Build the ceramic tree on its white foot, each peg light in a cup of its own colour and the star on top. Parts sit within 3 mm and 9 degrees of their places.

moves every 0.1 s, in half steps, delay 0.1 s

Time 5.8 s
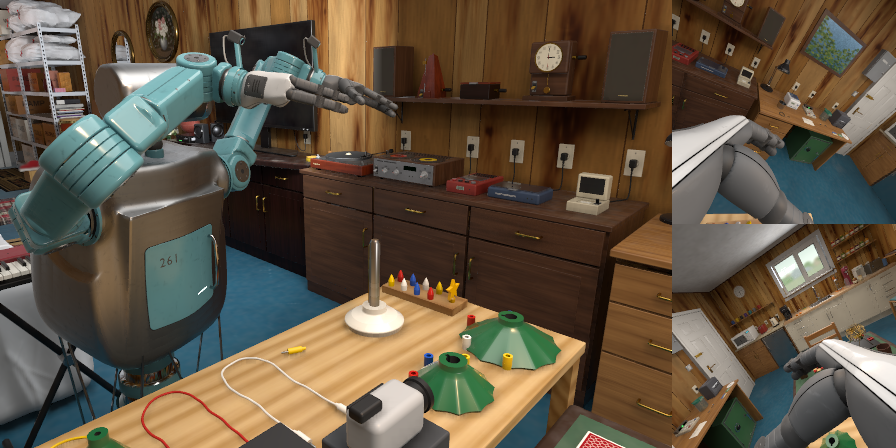C517 R495514466586530543545498411096t515488623i521606624m504606625e422528405 L522519527565535433435481427096t515512623i521394624m504394625e450507608

hold
R498494501 L498494501e494492500
R497478503e493480504 L497478503e483474499
R494460502499500498500e488466505 L494460502499500498500e476456496
R494450502e487458506 L494450502e478446495
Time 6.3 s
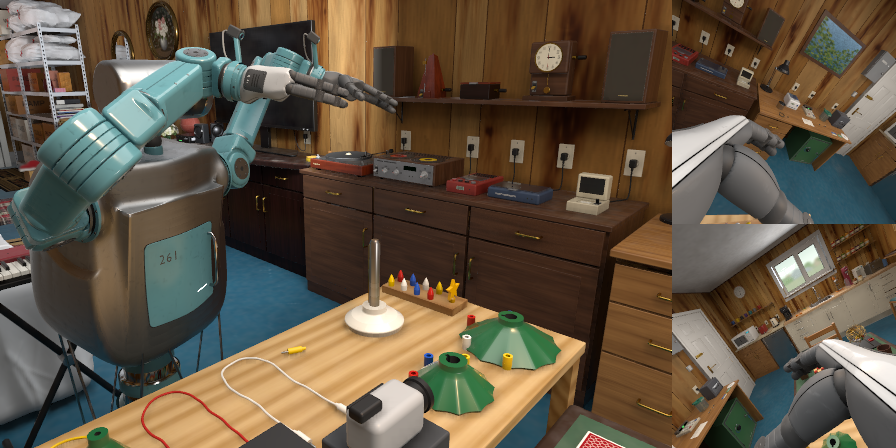C517 R494510466586529543545498411096t515488623i521606624m504606625e421526405 L521516528565535433435481427096t515512623i521394624m504394625e448505608

R499448498e487456506 L498448501e481444493
R502456499e487460506 L502456499e484446493
R503462500e488464505 L503462497e489450493
R504464499e491464505 L504464499e489450493
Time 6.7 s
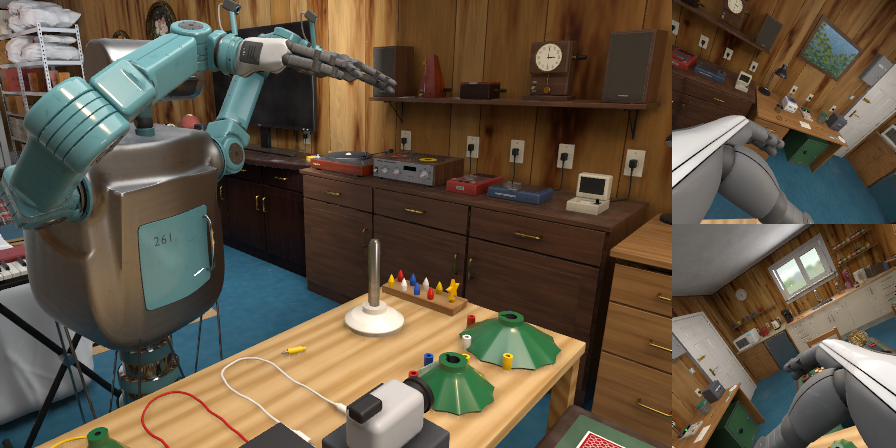C517 R494501466586529542545497411096t515488623i521606624m504606625e418517407 L521506528565534432435481427096t515512623i521394624m504394625e444493606

R503472497e491468502 L504470499e492450494
R503488497501500502500e494482500 L503486497501500502500e496464495
L503500497e499484496
hold
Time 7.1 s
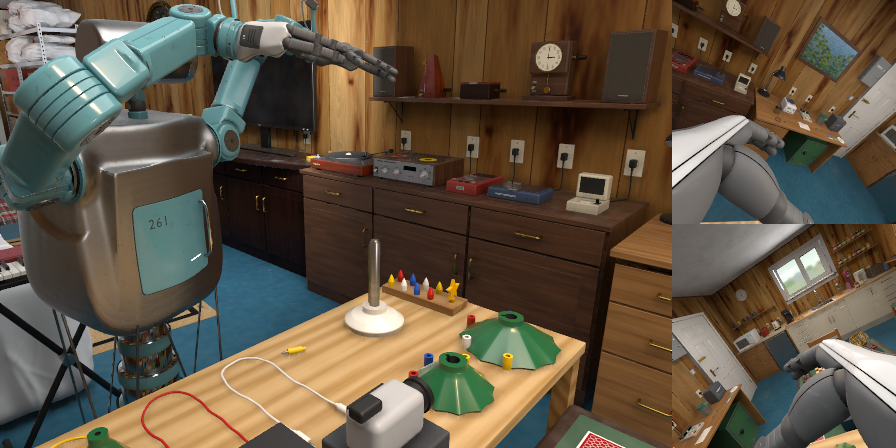C517 R494495466586530542545498411096t515488623i521606624m504606625e417511407 L521500527565535433435481427096t515512623i521394624m504394625e442483605

hold
hold
hold
B500505497
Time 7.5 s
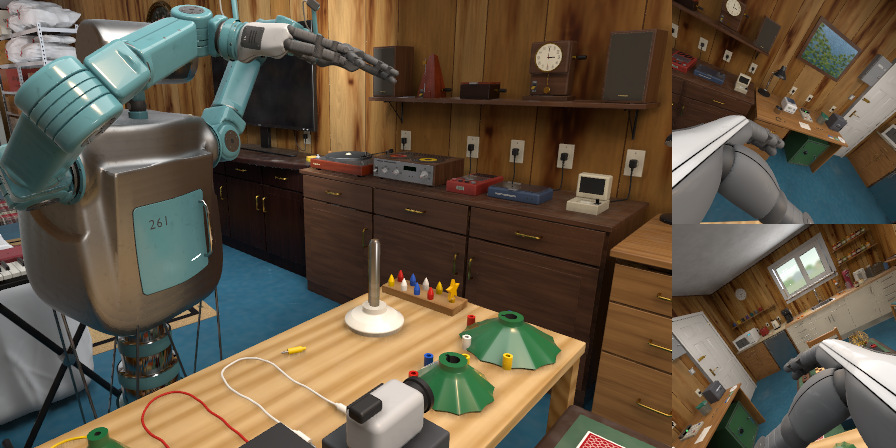C517 R495495466586530542545498411096t515488623i521606624m504606625e417511407 L522501527565535433435481427096t515512623i521394624m504394625e442483605

R502500499 L500500500 B500515491
B500527484
B501538478
B501547472
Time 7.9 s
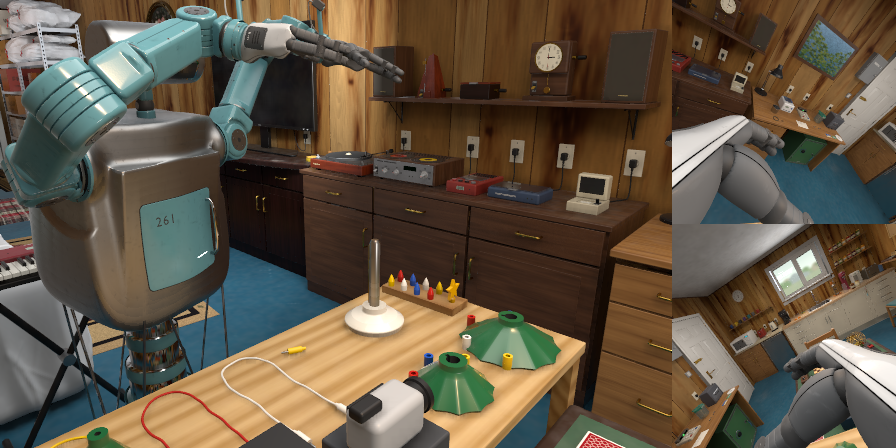C517 R496495469587530540542498409096t515488623i521606624m504606625e416511412 L525501529563535431432481429096t515512623i521394624m504394625e447483609

B501554468
B502559465
B502562463
B502562462
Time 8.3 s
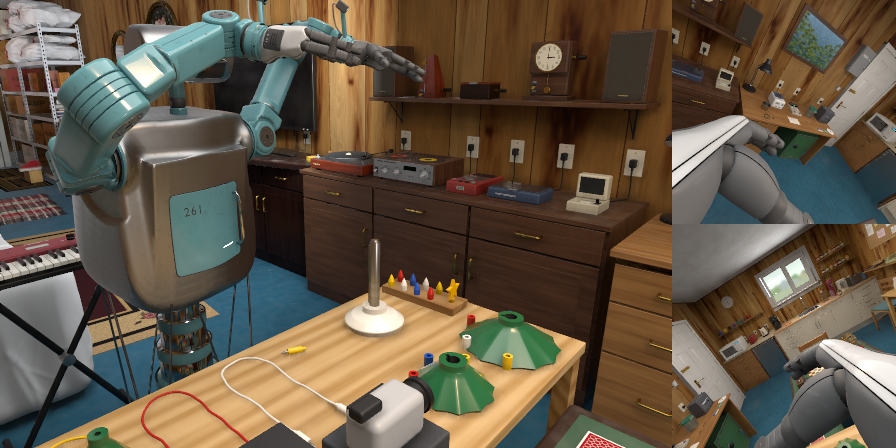C517 R503495479591530530532498405096t515488623i521606624m504606625e418511429 L538501536555535424425481436096t515512623i521394624m504394625e467483622

B502559464
B502555467
B501548471
B501540476
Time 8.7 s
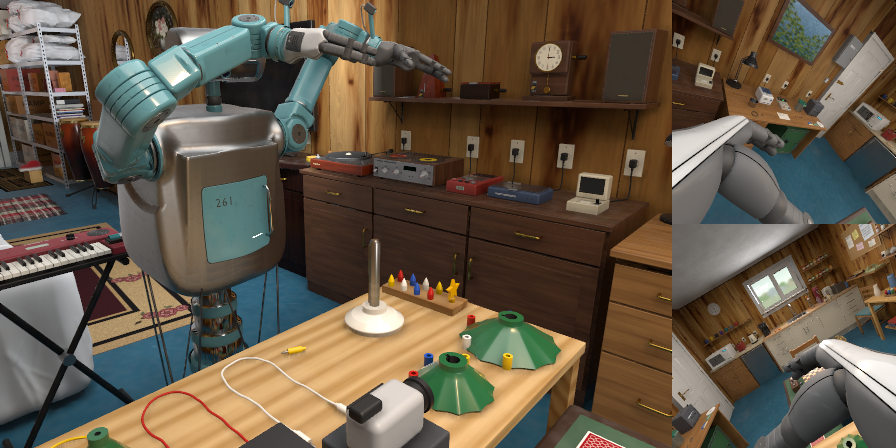C517 R512495488593530520522498402096t515488623i521606624m504606625e421511449 L553501542546535419419480445096t515512623i521394624m504394625e492483635

B500530482
B500518488
B500507495
hold
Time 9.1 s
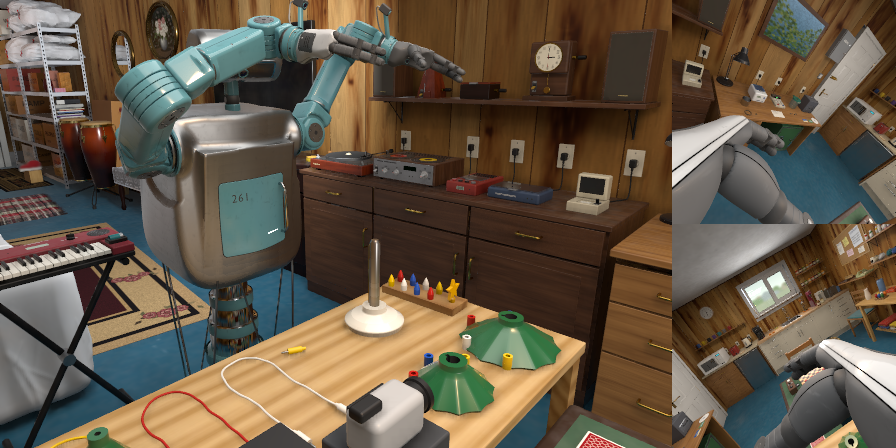C517 R516495492594530515517498401096t515488623i521606624m504606625e423511459 L560501544542535417416480449096t515512623i521394624m504394625e506483641

hold
hold
hold
hold
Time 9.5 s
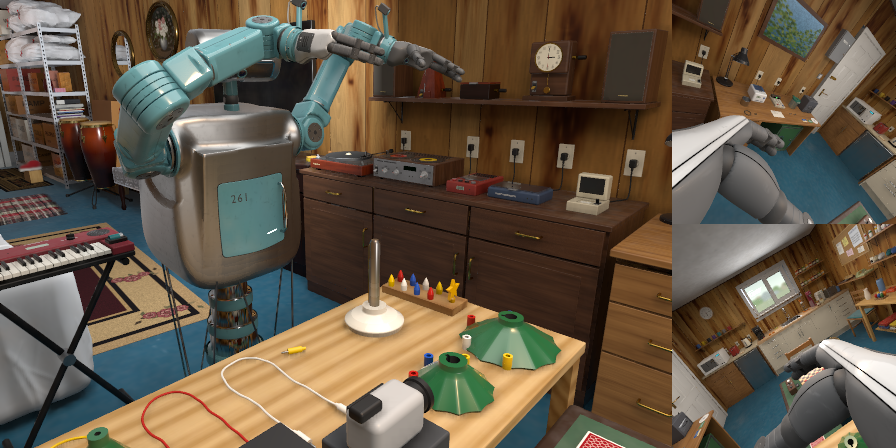C517 R515495492594530516517498401096t515488623i521606624m504606625e423511459 L559501543542535417416481449096t515512623i521394624m504394625e506483640

R500500500
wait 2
R500500500 E509503
E531510
E558519
